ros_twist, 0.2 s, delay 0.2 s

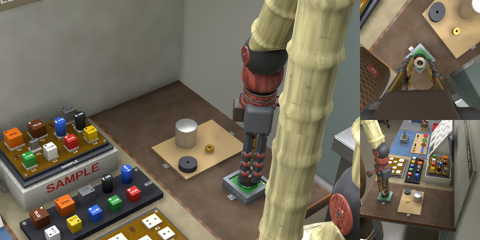R 428 -21 906, 0 0 -100, 92 -38 0, 33. Camera -397 452 1744, 74 -28 -61, -33 -94 3

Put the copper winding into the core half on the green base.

twist: {linear: {x: -0.001, y: -0.004, z: -0.003}, angular: {x: 0.00, y: 0.00, z: 0.00}}
gripper: {position: 0.043}
